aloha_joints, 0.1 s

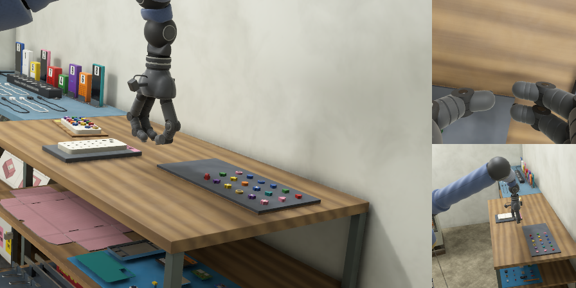R joints -2 117 -14 118 -63 16 86, 507 -663 78, 0 -1 -100, 83 55 0, 19, tips 0 -22 159, 15 19 160, -15 19 160. Torso joints 613. Base. Camera -1002 -502 429, 95 -20 -22, -18 -98 9
[-0.030, 2.050, -0.237, 2.064, -1.107, 0.284, 1.498, 0.12, 0.000, -0.022, 0.159, 0.015, 0.019, 0.160, -0.015, 0.019, 0.160, 0.613, 0.000, 0.000, 0.000]

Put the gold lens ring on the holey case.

[0.097, 2.096, -0.436, 2.052, -1.043, 0.308, 1.378, 0.11, 0.000, -0.023, 0.158, 0.015, 0.018, 0.160, -0.015, 0.018, 0.159, 0.612, 0.000, 0.000, -0.001]
